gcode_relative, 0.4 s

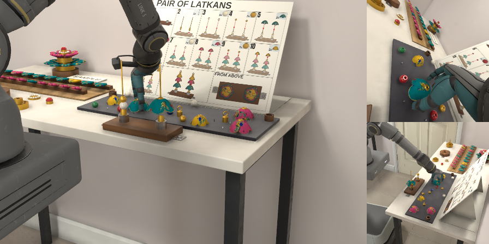R 595 6 25, 2 1 -100, 81 59 2, 41, tips 13 2 105, 12 76 106, 5 36 62. Camera -422 -512 344, 88 35 -31, 36 -93 0

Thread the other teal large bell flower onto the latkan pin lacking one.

G91 G1 X0.0 Y0.1 Z-1.1 A0.0 B0.0 C0.0 S35.8
M100 (thumb) -0.5 2.9 0.0
M100 (index) 0.0 -5.5 0.0
